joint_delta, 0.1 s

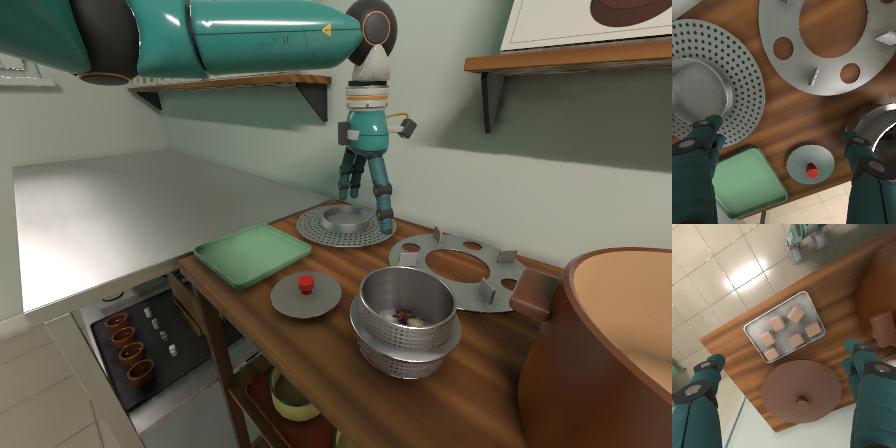R joints 86 100 -78 117 103 -81 -29, 369 -393 200, 0 0 -100, 43 90 0, 126, tips 0 -75 146, 12 74 147, -12 74 147. L joints 65 61 -50 88 -102 92 -81, 516 302 109, 4 0 -100, -49 -87 -2, 126, tips 0 75 146, 12 -75 147, -12 -74 147. Torso joints 481. Base. Head 42 25. Camera 177 62 269, 67 60 -42, 67 -74 0

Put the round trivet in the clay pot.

Ri500500500m500500500 L505482504368475469580500t500501500i500500500m500500500 B500500500
